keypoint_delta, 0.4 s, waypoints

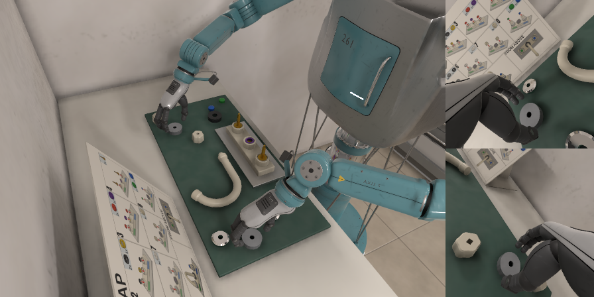R -134 634 762, 0 100 0, -71 0 -71, 58, tips 15 10 124, 24 84 126, 6 84 125. L 90 635 372, 0 100 0, 91 0 42, 58, tips 15 -10 125, 24 -84 125, 6 -83 125. Base. Camera 1480, 2 70 71, 100 -3 0

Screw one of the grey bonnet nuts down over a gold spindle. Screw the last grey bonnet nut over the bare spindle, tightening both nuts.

R499518500498500497505501505t500504500i500497500m500496500 L499518502493501497502500501t500497500i500504500m500504500 B500500500
